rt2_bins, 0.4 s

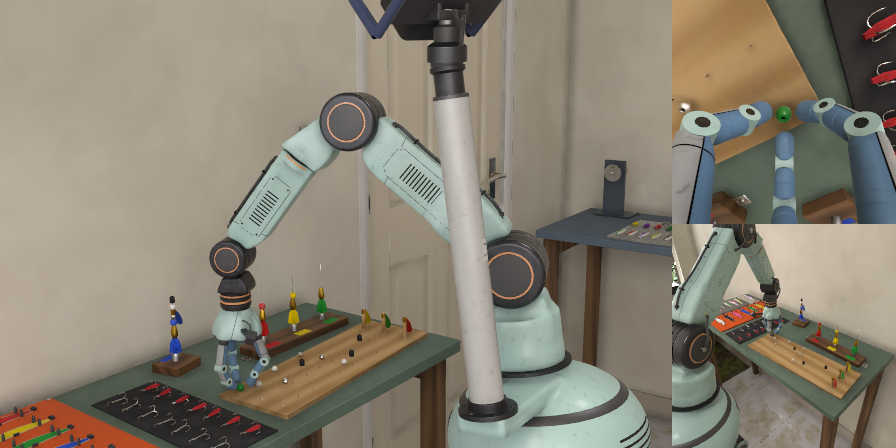R 449 202 34, 0 0 -100, 84 54 0, 25, tips 0 -20 146, 18 10 146, -17 11 146. Base. Camera -676 1250 679, 62 -75 -22, -77 -63 -2

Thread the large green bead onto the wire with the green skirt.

0 128 128 121 128 128 128 226 128 131 128 125 126 128 130 127 128 128 128 128
